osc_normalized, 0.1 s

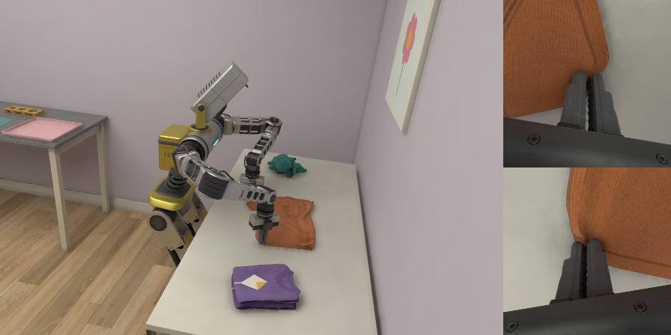R 387 -248 794, 1 0 -100, 82 57 1, 3. L 277 76 794, 1 0 -100, -100 1 -1, 5. Base. Camera 514 -1608 1735, -13 90 -41, 98 18 8

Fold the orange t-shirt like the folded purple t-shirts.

[0.000, 0.000, 0.000, 0.000, 0.000, 0.000, 0.92, 0.000, 0.000, 0.000, 0.000, 0.000, 0.000, 0.89, 0.000, 0.000, 0.000]
